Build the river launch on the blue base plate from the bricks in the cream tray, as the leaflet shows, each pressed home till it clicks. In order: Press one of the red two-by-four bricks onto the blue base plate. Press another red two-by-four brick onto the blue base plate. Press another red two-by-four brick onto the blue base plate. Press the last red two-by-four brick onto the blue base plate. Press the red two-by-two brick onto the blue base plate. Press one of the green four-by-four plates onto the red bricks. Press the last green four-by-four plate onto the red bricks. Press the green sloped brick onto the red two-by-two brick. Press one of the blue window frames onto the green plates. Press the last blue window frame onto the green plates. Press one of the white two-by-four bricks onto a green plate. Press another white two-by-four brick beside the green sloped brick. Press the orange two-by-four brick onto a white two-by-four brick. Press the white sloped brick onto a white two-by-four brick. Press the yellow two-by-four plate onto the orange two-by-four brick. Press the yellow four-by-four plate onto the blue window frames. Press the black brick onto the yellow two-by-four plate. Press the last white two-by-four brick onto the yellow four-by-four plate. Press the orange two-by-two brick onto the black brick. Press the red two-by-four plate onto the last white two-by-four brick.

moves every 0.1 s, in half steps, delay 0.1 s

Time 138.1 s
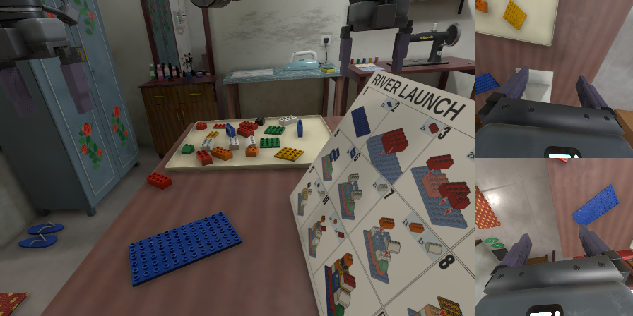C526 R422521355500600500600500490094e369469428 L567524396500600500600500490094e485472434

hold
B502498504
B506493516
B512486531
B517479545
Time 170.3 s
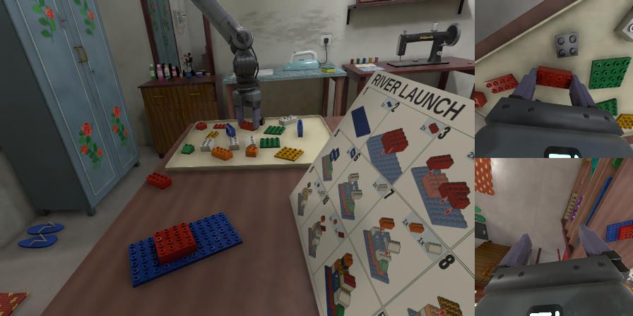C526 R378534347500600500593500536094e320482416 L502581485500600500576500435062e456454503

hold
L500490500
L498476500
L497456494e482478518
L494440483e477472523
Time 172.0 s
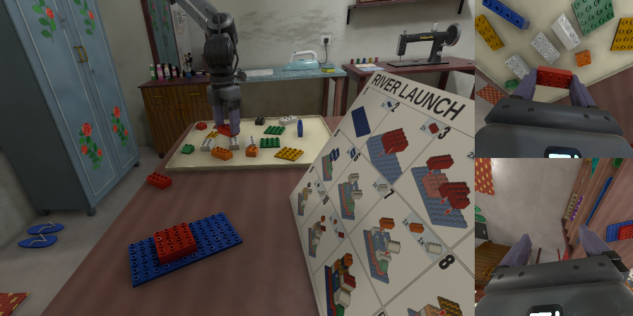C526 R378534347500600500593500536094e320482416 L484565433500600500566500425062e450462496

L468504401500508500500
L469504399500508500500
L469504399500508500500
L468504401500508500500
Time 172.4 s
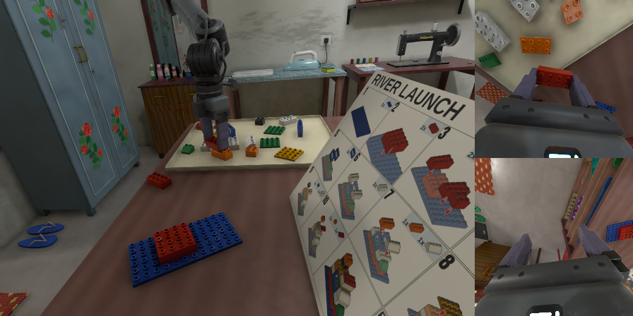C526 R378534347500600500593500536094e320482416 L478566411500600500561500421062e453471484

L468506403500508500500
L468504401500508500500
L468504401500508502500
L469504399500506500500
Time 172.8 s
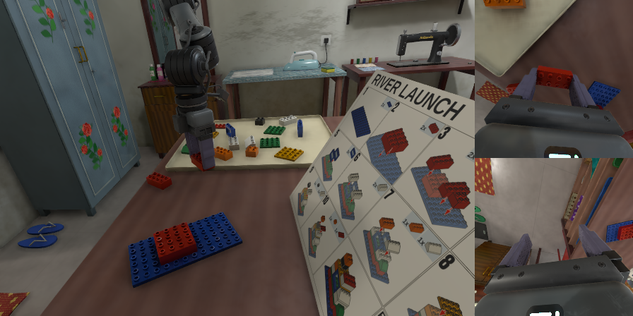C526 R378534347500600500593500536094e320482416 L470567389500600500556500417062e456479469

L466504401500508500500
L468504401500508500500
L468504401498508500500
L468504401498508500500
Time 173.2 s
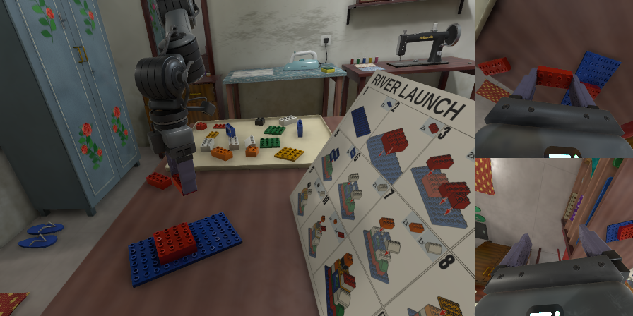C526 R378534347500600500593500536094e320482416 L463568367500600501551500414062e458484450

L470504401500508500500
L470506403500508500500
L473508414500506500500
L477510430500504500500
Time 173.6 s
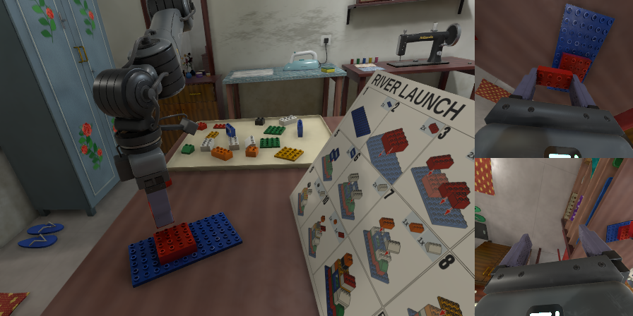C526 R378534347500600500593500536094e320482416 L456570345500600500545500411062e459484428

L486510454498504502500
L493510475
L497510492
L498508498
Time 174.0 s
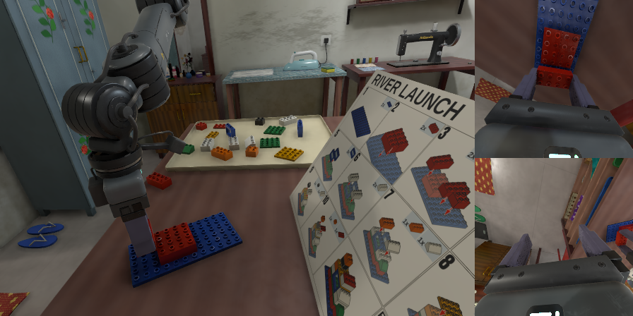C526 R378534347500600500593500536094e320482416 L453572334500600500543500410062e459482416

L500506500
L500504500
hold
hold
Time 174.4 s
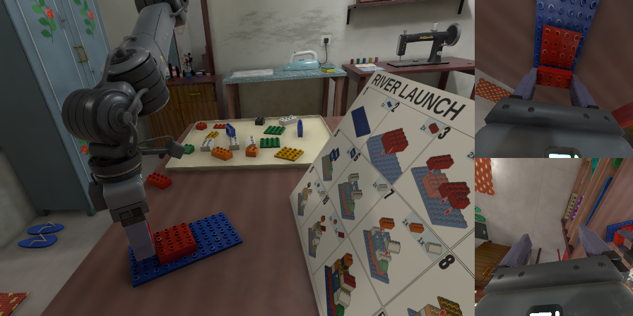C526 R378534347500600500593500536094e320482416 L452573333500600500543500410062e459482415

hold
L500504500
L498510500
L500516500
L502520500
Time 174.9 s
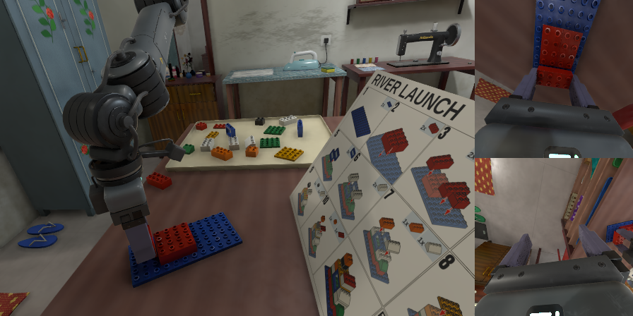C526 R378534347500600500593500536094e320482416 L452575333500600500543500410062e459481414

L502518502
L500514500
L500512500
L502510500
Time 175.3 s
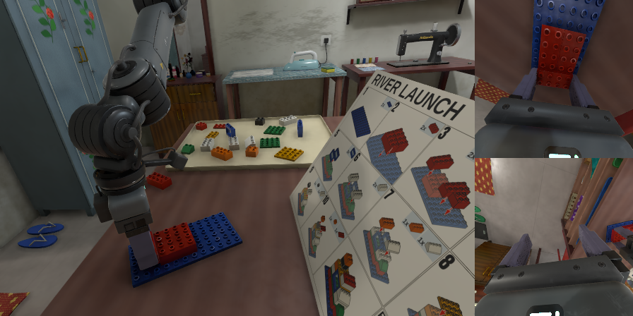C526 R378534347500600500593500536094e320482416 L452579333500600500543500410062e459481412

L500512502
L499516504
L499522506
L497528506
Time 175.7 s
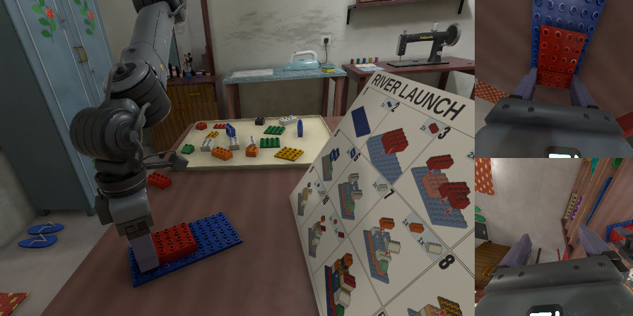C526 R378534347500600500593500536094e320481416 L453580333500600500543500410062e459480411

L497526506
hold
hold
L499512504
L500502500500502500510
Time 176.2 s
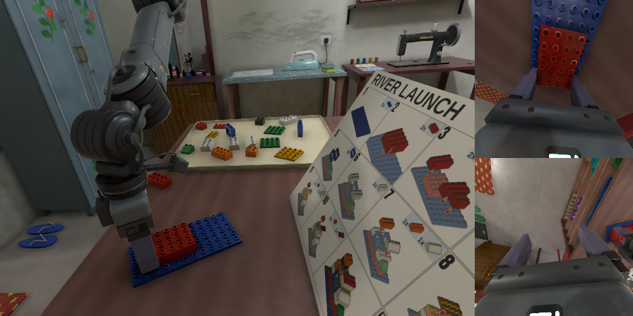C526 R378534347500600500593500536094e320481416 L453580333500600500543500410062e459480411

L500500500500502498509
L500500500500500498500
hold
hold
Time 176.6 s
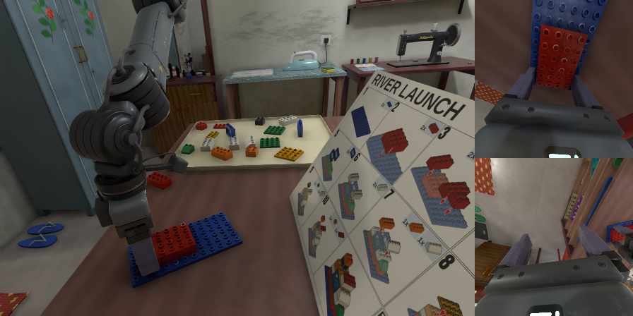C526 R378534347500600500593500536094e320482416 L452580333500600500543500410072e459480411

L500490500
L500478500
L499460508
L496444518500496500500
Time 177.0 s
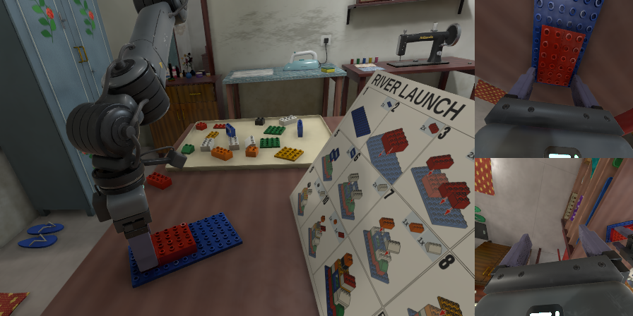C526 R378534347500600500593500536094e320482416 L453577333500600500543500410071e459481412

L493444541500490500500
L486456565500486500504
L483478587502480500500e475514600
L479496598502478502500e481508604
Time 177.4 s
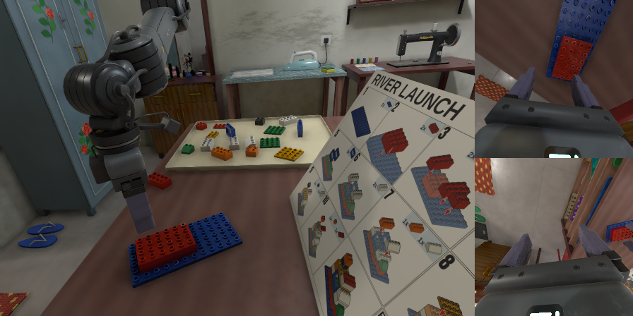C526 R378534347500600500593500536094e320482416 L451566344501600499550499413071e457484427

L477508604500478502500e493500600
L481514602500478500500e502492595
L479516600500476500500e505486589
L477516600500476500500e507482586
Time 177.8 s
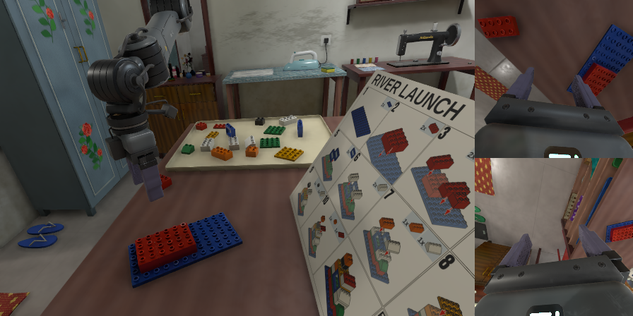C526 R378534347500600500593500536094e320482416 L446567366500600500564500423075e455484449

L479518598500478500500e512478582
L482518596500480500500e513476574
L483518585500482500500
L485518569500484500500
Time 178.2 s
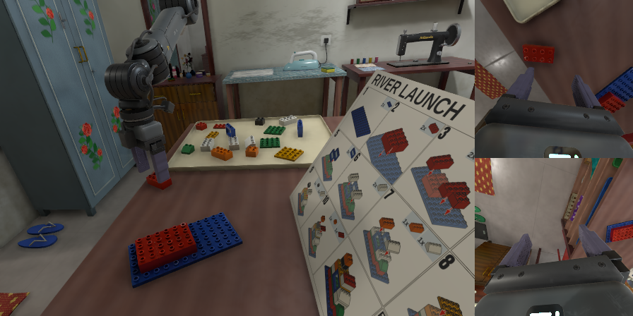C526 R378534347500600500593500536094e320482416 L442571388500600500576500435075e458480467

L490518545502490500500
L495516526502494500500
L499510508
L500506502
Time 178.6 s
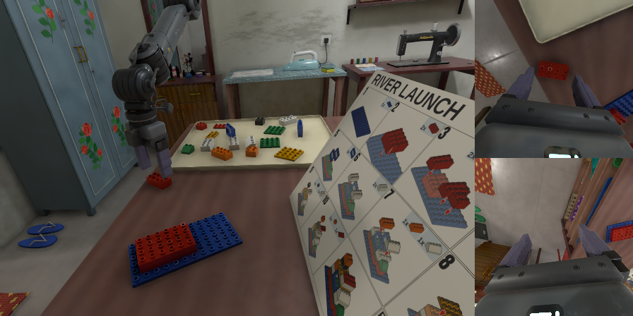C526 R378534347500600500593500536094e320482416 L440575397500600500581500441075e459477474

hold
hold
hold
L500510500
L500520500
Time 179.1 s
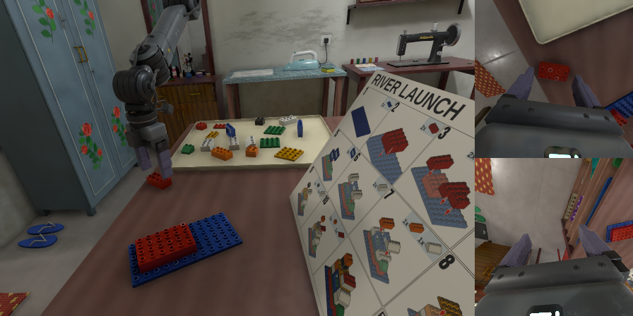C526 R378534347500600500593500536094e320482416 L440575397500600500581500441075e459477473

L498524500
L498522500
L500516502
L500510502
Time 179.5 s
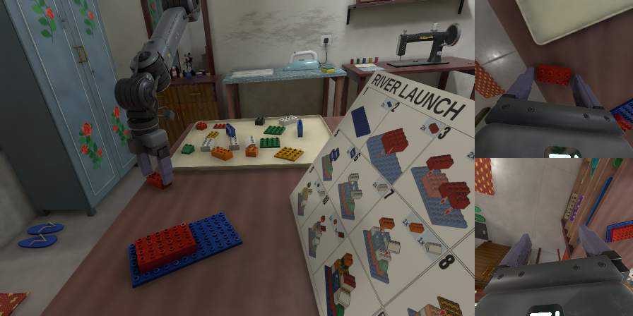C526 R378534347500600500593500536094e320482416 L440580397500600500581500441075e459478471

hold
hold
L502500498500500500476
hold
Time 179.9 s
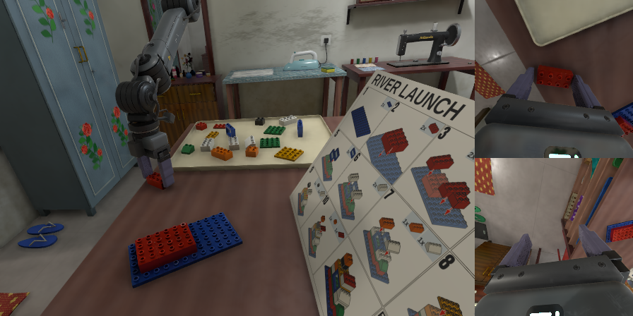C526 R378534347500600500593500536094e320482416 L440581397500600500581500441075e459478471

L500500500
hold
hold
hold
